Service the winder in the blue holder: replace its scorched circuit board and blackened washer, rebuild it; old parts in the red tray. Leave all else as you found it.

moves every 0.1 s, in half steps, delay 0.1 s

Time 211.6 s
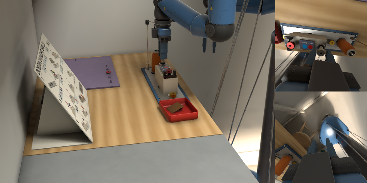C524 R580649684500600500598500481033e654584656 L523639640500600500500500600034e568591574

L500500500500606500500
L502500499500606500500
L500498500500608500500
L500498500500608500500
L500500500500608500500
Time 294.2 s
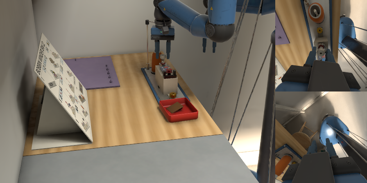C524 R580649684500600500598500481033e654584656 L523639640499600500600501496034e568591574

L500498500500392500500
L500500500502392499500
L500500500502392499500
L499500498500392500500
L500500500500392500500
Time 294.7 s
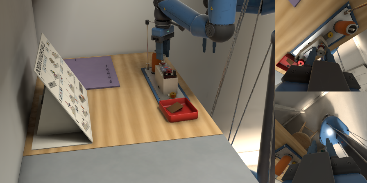C524 R580649684500600500598500481033e654584656 L523639640500600500555500583034e568591574

L500500500500394500500
L500498500500394500500
L500498500500394500500
L500500500500392500500
L500500500500392500500
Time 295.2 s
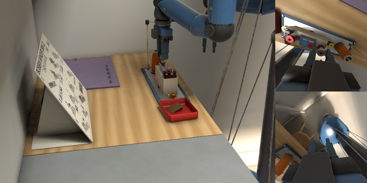C524 R580649684500600500598500481033e654584656 L523639640500600500458500591034e568591574

L500500500500400500466
L500500500500434500500
L500500500500480500500
L500498500500538500500
L500498500502584499500
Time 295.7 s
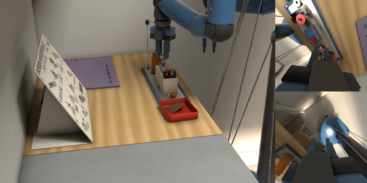C524 R580649684500600500598500481033e654584656 L523639640500600499417501556023e567591574

L500498500502604499500
L500498500500608500500
L500498500500608500500
L500498500500606500500
L500498500500606500500
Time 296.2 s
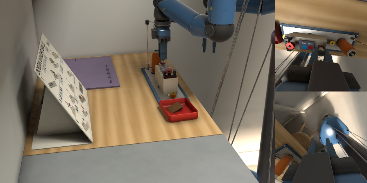C524 R580649684500600500598500481033e654584656 L523639640500600500500500600023e568591574

L500498500500608500500
L500498500500608500500
L500498500500608500500
L500498500502608499500
L500498500502608499500
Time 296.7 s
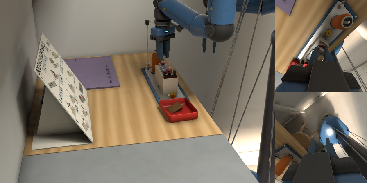C524 R580649684500600500598500481033e654584656 L523640640500600500585500552023e568591574

L500498500500608500500
L499498498500608500500
L499498498500606500500
L499498498500606500500
L499498498500608500500
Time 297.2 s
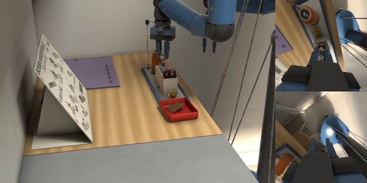C524 R580649684500600500598500481033e654584656 L523640640500600500589500455023e568591574

L499498498500608500500
L499498498500608500500
L499498498500608500500
L500498500500608500500
L500498500500600500500
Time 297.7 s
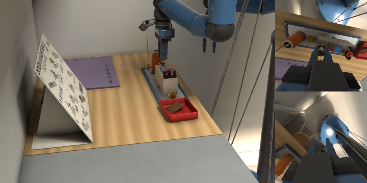C524 R580649684500600500598500481033e654584656 L523640640500600500507500400023e568591574

L499498498500562500500
hold
hold
L500498500500500500500
L500498500500502500512
L500498500498504501500
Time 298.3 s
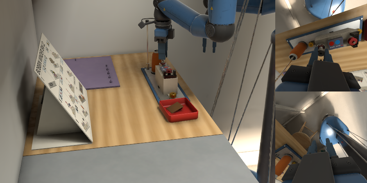C524 R580649684500600500598500481033e654584656 L523640640500600501470501405023e568591574

L500498500498498501500
L500498500499460498500
L500500500499418498500
L500500500500398500500
L500500500500394500500
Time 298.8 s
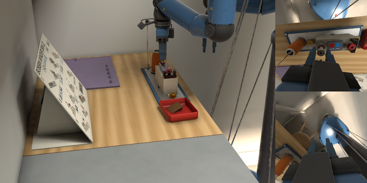C524 R580649684500600500598500481033e654584656 L523639640501600500499500400035e568591574

L499500498500394500500
L499500498500394500500
L500498500500394500500
L501498502500394500500
L500500500500394500500
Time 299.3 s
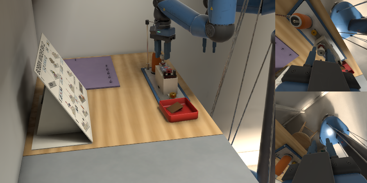C524 R580649684500600500598500481033e654584656 L523639640500600501584500446035e568591574

L502500499500394500500
L502500499499394498500
L500500500499394498500
L500500500500394500500
L500500500500394500500
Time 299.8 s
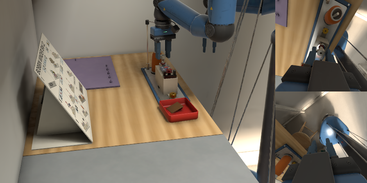C524 R580649684500600500598500481033e654584656 L523639640500600500590500543035e568591574

L500500500500394500500
L500498500500394500500
L500498500500394500500
L500500500500394500500
L500500500500394500500
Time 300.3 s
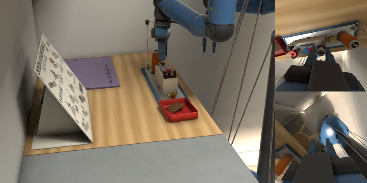C524 R580649684500600500598500481033e654584656 L523639640500600500511500599035e568591574

L500500500500396500500
L500500500500394500500
L500500500500400500466
L500498500500436500500
L500498500500480500500
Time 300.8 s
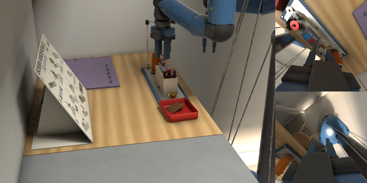C524 R580649684500600500598500481033e654584656 L523640640500600500423500564035e568591574

L500500500501538502500
L500500500501586502500
L500500500500606500500
L500500500500608500500
L500500500500608500500
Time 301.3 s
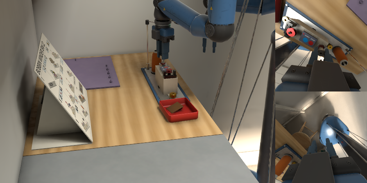C524 R580649684500600500598500481033e654584656 L523639640500600500456500590024e568591574

L500500500500608500500
L500500500500610500500
L500500500500602500500
L500500500500564500500
hold
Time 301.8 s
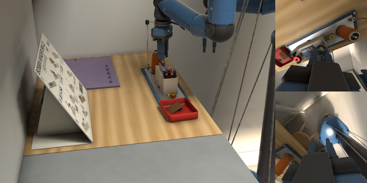C524 R580649684500600500598500481033e654584656 L523639640500600500553500585024e568591574

hold
hold
L500500500500546500500
L500500500500582500500
L500500500500560500500
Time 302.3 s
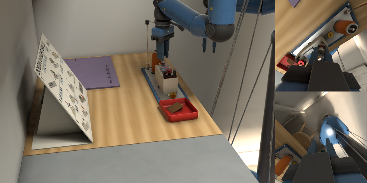C524 R580649684500600500598500481033e654584656 L523639640500600500571500570024e568591574

hold
hold
hold
L500500500500548500500
L500500500500594500500
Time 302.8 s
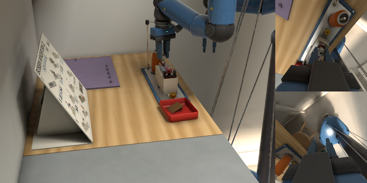C524 R580649684500600500598500481033e654584656 L523639640500600500587500550024e568591574

L500498500500608500500
L500498500500602500500
L500500500500566500500
hold
hold
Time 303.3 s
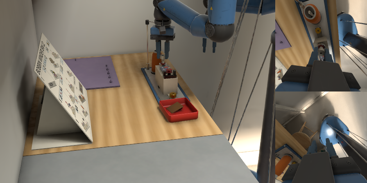C524 R580649684500600500598500481033e654584656 L523639640500600500596500471023e568591574

hold
L500500500500500500518
hold
hold
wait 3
L500486500500498500500
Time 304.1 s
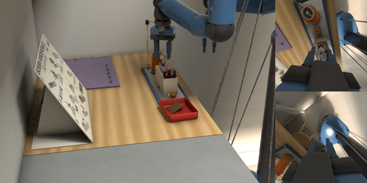C524 R580649684500600500598500481033e654584656 L523640640500600500595500470041e568591574

L500464500500492500500
L508454498500486500500
L520458495500482500500
L540472493500482500500
L561486490500480500500
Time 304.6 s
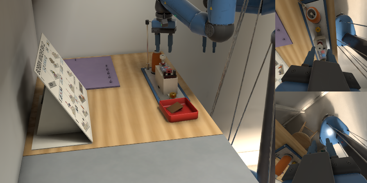C524 R580649684500600500598500481033e654584656 L525631639500600500598500479041e568591574

L582496487500476500500
L597498483500474500500
L601498483499472498500
L598498485499472498500
L584498486501476497500
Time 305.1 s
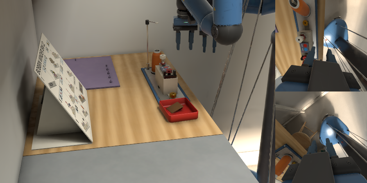C524 R580649684500600500598500481033e654584656 L548629636499600500600501502041e571590562

L563498489501482497500
L540498493499490498500
L517500497
hold
L500500500502500499500
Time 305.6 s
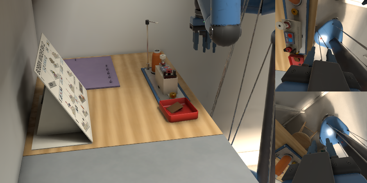C524 R580649684500600500598500481033e654584656 L563628633499600500599501516041e568589556

hold
hold
hold
hold
hold
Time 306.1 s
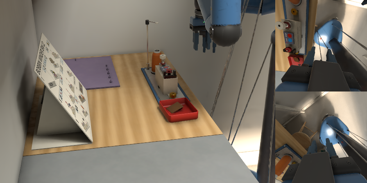C524 R580649684500600500598500481033e654584656 L563628633500600501599500516041e568589556

hold
hold
hold
hold
hold
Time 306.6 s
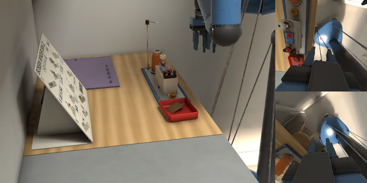C524 R580649684500600500598500481033e654584656 L563628633500600501599500516041e568589556

done
